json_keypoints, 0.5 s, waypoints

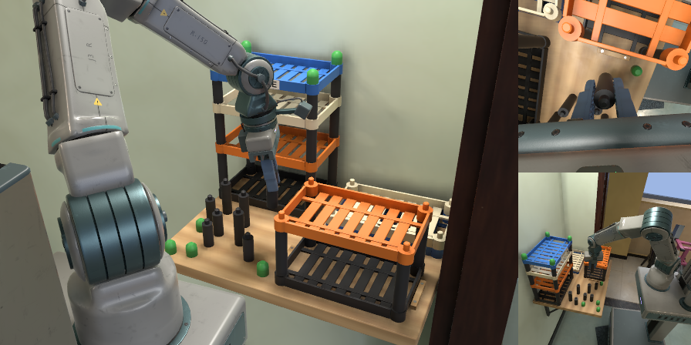R 464 -55 932, 4 -17 -98, -97 -24 0, 22. Base. Camera -439 -396 1473, 81 33 -47, 37 -93 -3
{"arm": {"points": [459.5, -34.6, 1050.3, 484.8, -49.6, 932.1, 444.1, -59.9, 932.2]}, "base": [0.0, 0.0, 0.000]}

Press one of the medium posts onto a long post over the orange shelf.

{"arm": {"points": [461.9, -131.7, 1122.7, 476.5, -149.0, 1004.4, 456.7, -154.0, 1004.4]}}
